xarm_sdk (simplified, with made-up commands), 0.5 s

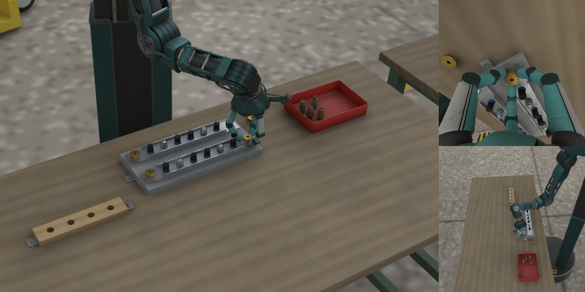R 278 306 43, 0 1 -100, 85 -53 -1, 24, tips 0 -21 152, 17 10 153, -18 10 152. Base. Camera 1784 60 1229, -77 9 -63, 8 100 4
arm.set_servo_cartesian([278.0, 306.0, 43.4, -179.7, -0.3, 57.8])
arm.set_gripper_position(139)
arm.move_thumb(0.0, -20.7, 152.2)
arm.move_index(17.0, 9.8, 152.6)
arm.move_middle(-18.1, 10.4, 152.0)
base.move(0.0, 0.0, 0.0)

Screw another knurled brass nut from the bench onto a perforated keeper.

arm.set_servo_cartesian([278.0, 304.9, 42.7, -180.0, 0.1, 35.7])
arm.set_gripper_position(26)
arm.move_thumb(0.0, -9.4, 147.9)
arm.move_index(1.4, 1.0, 145.3)
arm.move_middle(-4.1, 2.6, 145.8)
